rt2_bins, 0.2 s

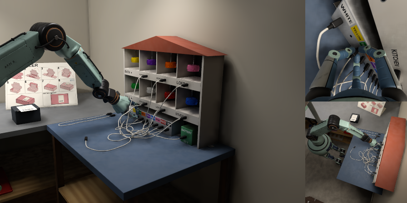R 712 157 44, 76 2 -65, 34 -86 38, 11, tips 0 -11 147, 13 8 147, -11 8 145. Base. Camera -17 -975 454, 58 78 -24, 80 -59 1

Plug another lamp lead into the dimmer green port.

0 129 128 128 128 129 124 255 128 128 128 128 128 128 128 128 128 128 128 128
